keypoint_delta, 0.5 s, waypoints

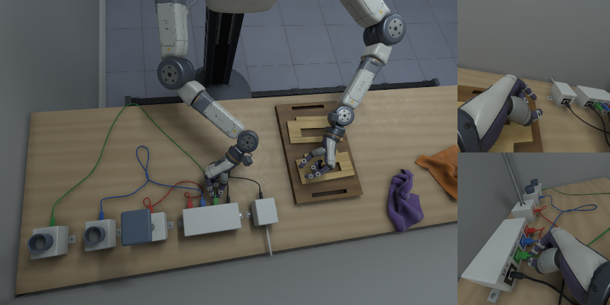R 63 876 116, 3 64 -77, -100 1 -3, 0, tips 15 38 124, 17 54 126, 7 44 64, -10 42 57, -22 41 52. L 375 818 198, -72 56 -41, -37 18 91, 12, tips 15 -27 124, 16 -66 125, 6 -44 74, -10 -40 66, -21 -39 60. Base. Camera 907, 12 95 29, 99 -13 0

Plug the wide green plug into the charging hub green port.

R499479521516501501486501500t500488500i498514499m499500510r500498508l500498506 L508442569499499499499499499t500500500i499500500m500500500r500500500l500500500 B500500500
